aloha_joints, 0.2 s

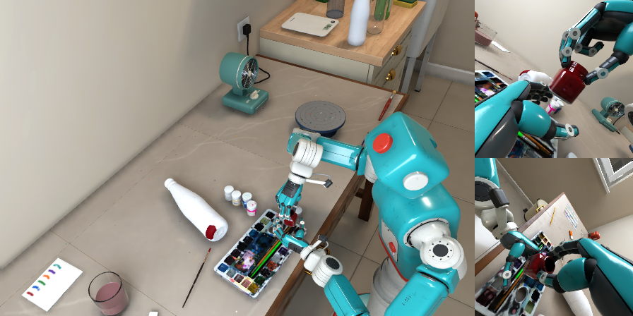R joints 99 42 -51 119 84 -93 34, 346 -66 154, 0 0 -100, 78 63 0, 19, tips 10 16 82, 16 45 83, 4 45 83, -7 27 40, -14 26 36. L joints 76 37 -89 118 130 20 25, 344 -85 99, -18 -98 8, -98 17 -7, 52, tips 10 0 82, 13 -61 83, 2 -62 83, -9 -63 80, -18 -63 71. Torso joints 179. Camera 547 554 966, -9 -72 -69, -98 19 -7
[1.329, 0.648, -1.550, 2.064, 2.272, 0.356, 0.437, 0.82, 0.010, 0.000, 0.082, 0.013, -0.061, 0.083, 0.002, -0.062, 0.083, -0.009, -0.063, 0.080, -0.018, -0.063, 0.071, 1.724, 0.737, -0.898, 2.072, 1.469, -1.632, 0.598, 0.31, 0.010, 0.016, 0.082, 0.016, 0.045, 0.083, 0.004, 0.045, 0.083, -0.007, 0.027, 0.040, -0.014, 0.026, 0.036, 0.179]

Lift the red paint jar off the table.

[1.330, 0.649, -1.550, 2.064, 2.273, 0.356, 0.437, 0.81, 0.010, 0.000, 0.082, 0.013, -0.061, 0.083, 0.002, -0.062, 0.083, -0.009, -0.062, 0.081, -0.018, -0.064, 0.070, 1.727, 0.717, -0.906, 2.070, 1.457, -1.631, 0.618, 0.07, 0.010, 0.024, 0.081, 0.015, 0.041, 0.083, 0.004, 0.042, 0.082, -0.007, 0.027, 0.040, -0.014, 0.026, 0.037, 0.179]
